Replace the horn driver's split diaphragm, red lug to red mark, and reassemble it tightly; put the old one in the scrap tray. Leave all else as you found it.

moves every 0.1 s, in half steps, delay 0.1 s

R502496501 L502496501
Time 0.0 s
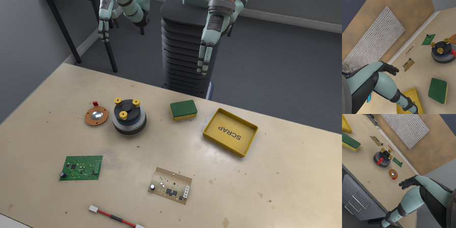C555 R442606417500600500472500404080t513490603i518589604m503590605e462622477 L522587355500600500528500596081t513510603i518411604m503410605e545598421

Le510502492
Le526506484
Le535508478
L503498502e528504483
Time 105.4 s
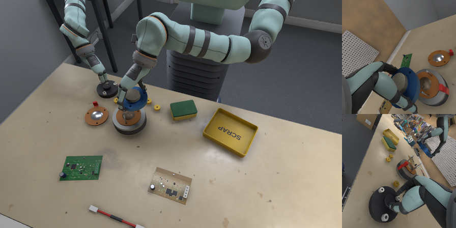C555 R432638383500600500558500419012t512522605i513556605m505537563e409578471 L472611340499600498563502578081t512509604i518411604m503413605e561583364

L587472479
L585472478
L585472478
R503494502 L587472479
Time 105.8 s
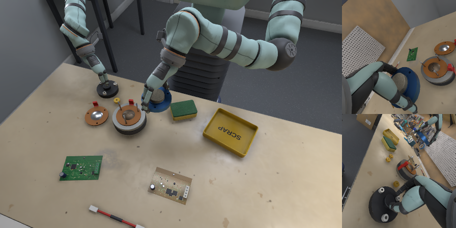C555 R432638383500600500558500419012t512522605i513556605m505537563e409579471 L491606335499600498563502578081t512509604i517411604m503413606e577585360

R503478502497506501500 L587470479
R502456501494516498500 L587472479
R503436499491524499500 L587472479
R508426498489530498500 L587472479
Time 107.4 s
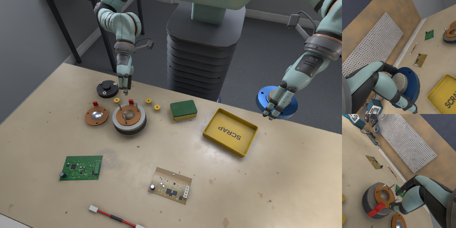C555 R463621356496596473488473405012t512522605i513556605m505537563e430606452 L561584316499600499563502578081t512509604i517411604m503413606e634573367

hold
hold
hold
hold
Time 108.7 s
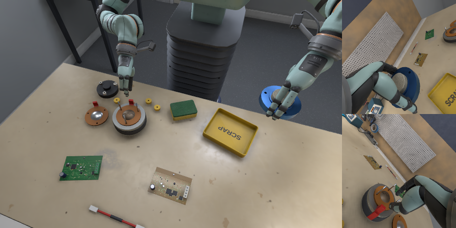C555 R463622355496596472486472405012t512522605i513556605m505537563e431607451 L561584316499600499563501578081t512509604i517411604m503413606e634572367

R499534502
R499534502
R499532502
R499528502
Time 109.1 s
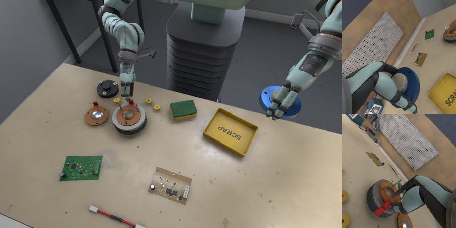C555 R463630355496596472486472405012t512522605i513556605m505537563e432609454 L561584316499600499563501578081t512509604i517411604m503413606e634572367

R499520502
R499514502
R499506502
R501500503
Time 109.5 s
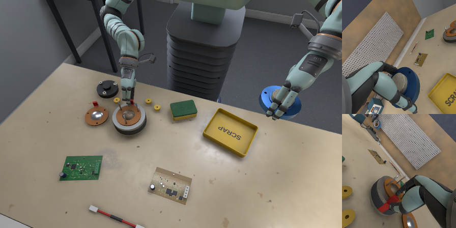C555 R463634355496596472486472405012t512522605i513556605m505537563e433610455 L561584316499600499563501578081t512509604i517411604m503413606e634572367

hold
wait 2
Rt500506500i500495500
hold
Rt500506500i500495500
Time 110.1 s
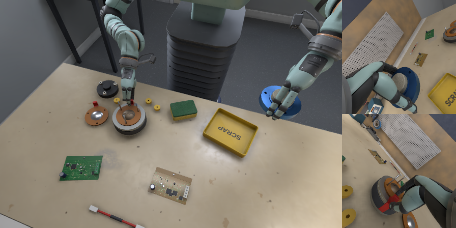C555 R463635355496596472486472405009t512524605i513554605m505536563e434610455 L561584316499600499563501578081t512509604i517411604m503413606e634572367

Rt500506500i500495500
Rt500505500i500495500
Rt500502500i501495500
Rt500500499i501494500
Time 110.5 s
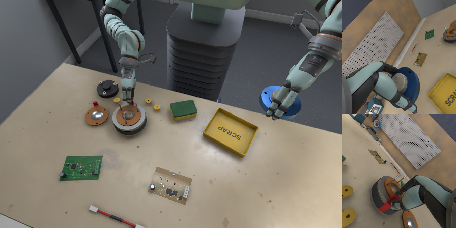C555 R463634355496596472486472405001t512529605i513548606m505536563e434610455 L561584316499600499563501578081t512509604i517411604m503413606e634572367

Rt500504499i500497499
Rt501508498i501494498m500500499
Rt501513497i501491496m500500497
Rt502514496i502492496
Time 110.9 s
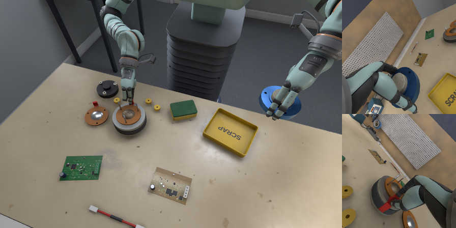C555 R463634355496596472486472405000t512528605i514545606m505536562e434610455 L561584316499600499563501578081t512509604i517411604m503413606e634572367

Rt501513496m500500497
Rm500500497
Rt501512496
hold
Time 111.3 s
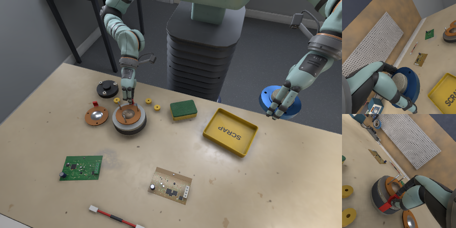C555 R463635355496596472486472405000t513530605i514546605m505537558e434610455 L561584316499600499563501578081t512509604i517411604m503413606e634572367

R500492500m500500497
R500484500
R500478500
R500476500i501490496m500500498
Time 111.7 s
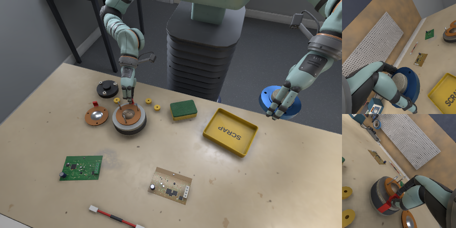C555 R463633355496596473486472405000t513531605i514547606m505537555e433610455 L561584316499600499563501578081t512509604i517411604m503413606e634572367

R502476501
R502476501
R502482501t502510497m500501499
hold
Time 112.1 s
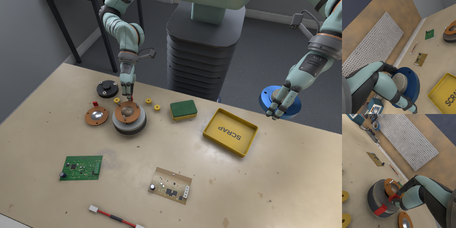C555 R463629355496596472486472405000t512531604i514547606m505537554e433609454 L561584316499600499563501578081t512509604i517411604m503413606e634572367

hold
R500496500
hold
R500488500e492494494
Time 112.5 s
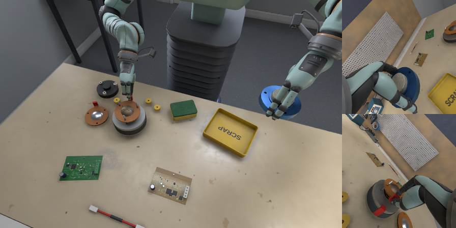C555 R463628355496596472486472405000t512531605i514547605m505538553e433609453 L561584316499600499563501578081t512509604i517411604m503413606e634572367

R500476500
R501468503
R502464501
R500462500
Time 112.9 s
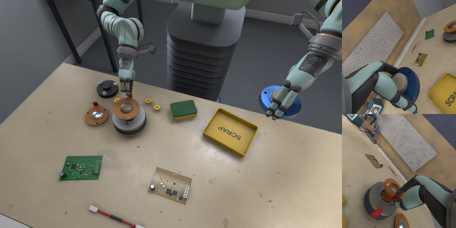C555 R463623355496596472486472405000t513531605i514547605m505538553e432608452 L561584316499600499563501578081t512509604i517411604m503413606e634572367

R501462503
R506462502499498502500
R514458500497496501500
R537466496498496499500
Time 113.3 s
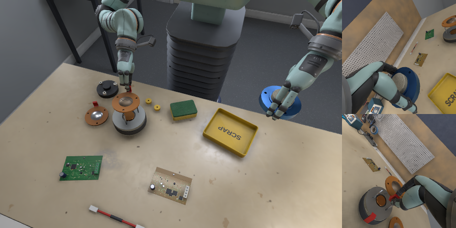C555 R464616355496596472487471405000t513531605i514547605m505538553e431607449 L561584316499600499563501578081t512509604i517411604m503413606e634572367

R566482492500494500500
R583494488500492500500
R588496487500492500500e545514451
R590498489500492500500
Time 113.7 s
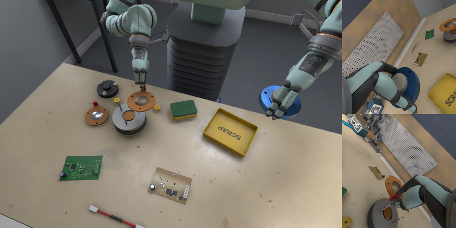C555 R479613353498596472492471405000t513531605i514547605m505538553e438609441 L561584316499600499563501578081t512509604i517411604m503413606e634572367

R589498490500492500500
R587496489500490500500
R587494489498490499500
R587496489498492499500e553500461
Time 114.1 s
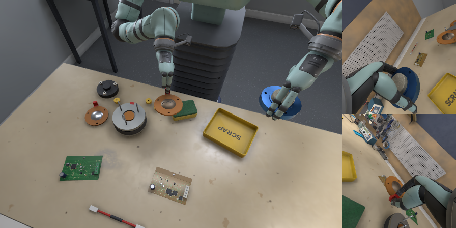C555 R498613350499596472498472404000t513531605i514547605m505538553e450612431 L561584316499600499563501578081t512509604i517411604m503413606e634572367

R590496489498492499500e549492456
R587496489501492498500e532476446
R586498488501492498500e518462437
R587498489498492499500e530466445
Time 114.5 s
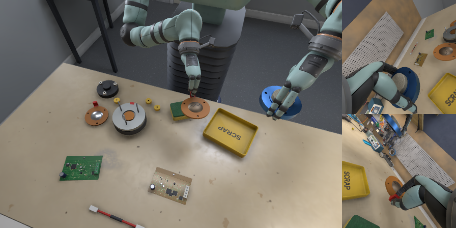C555 R518613346500596472504472404000t513531605i514547605m505538553e460610421 L561584316499600499563501578081t512509604i517411604m503413606e634572367

R586496491498492499500e550478459
R586496491501490498500e559482467
R587498489501490498500e559480470
R579512491498490499500e550482476
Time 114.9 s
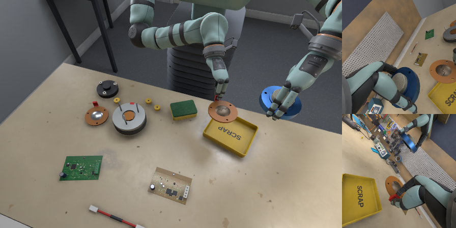C555 R538613343502596472510472404000t513531605i514547605m505538553e470604411 L561584316499600499563501578081t512509604i517411604m503413606e634572367

R565538493498490499500e532488485
R542560495498490499500e512494493
R516576498499490497500e493502503
R501574503499492497500e486506507
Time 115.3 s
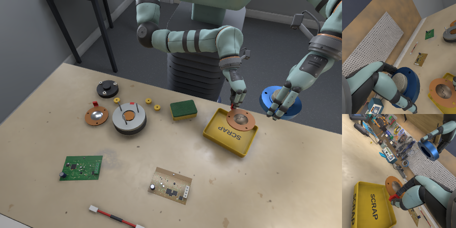C555 R551623341504596472517471406000t513531605i514547605m505538553e478602408 L561584316499600499563501578081t512509604i517411604m503413606e634572367

R496558502500494500500
R496534502
R498512503
Rt503510497m500500499
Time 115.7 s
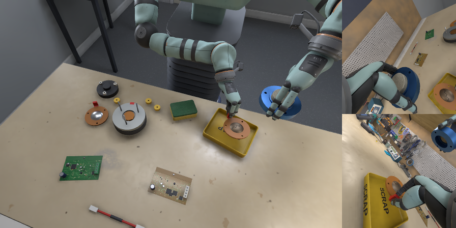C555 R551635341505596472520472406000t513531605i514547605m505538553e477603409 L561584316499600499563501578081t512509604i517411604m503413606e634572367

hold
hold
hold
hold
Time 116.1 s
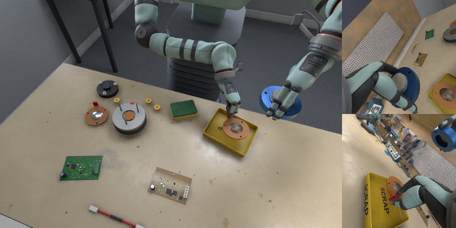C555 R551635342505596472520472406000t514531605i514547605m505538552e476603409 L561584316499600499563501578081t512509604i517411604m503413606e634572367

hold
hold
R497510501512500503500
R497526501522500507500
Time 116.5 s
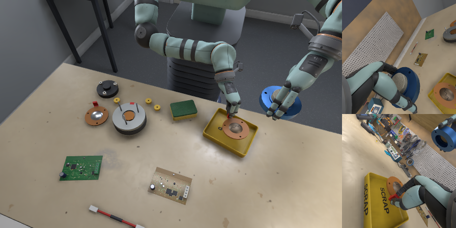C555 R550635342505596473520473406000t514531605i514547605m505538552e476603409 L561584316499600499563501578081t512509604i517411604m503413606e634572367

R499534502516500508500
R498534503
R499526504e501496496
R498518503e497490491
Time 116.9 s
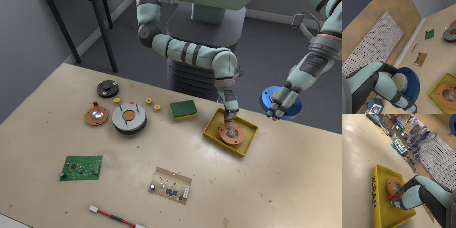C555 R550643342500599483521483404000t514531605i514547605m505538552e479602409 L561584316499600499563501578081t512509604i517411604m503413606e634572367

R499508502
R499500502501500498500
hold
hold
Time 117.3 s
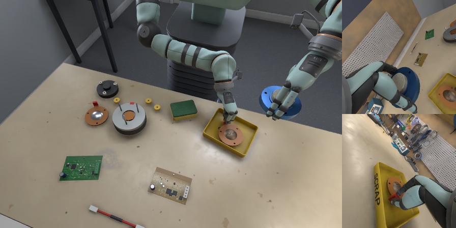C555 R550645342501599483521483404000t514531605i514547605m505538552e479601408 L561584316499600499563501578081t512509604i517411604m503413606e634572367

Rt500505498i500495498
Rt501500500i500499500
Rt500499500i500501500
Rt500498500i500502500
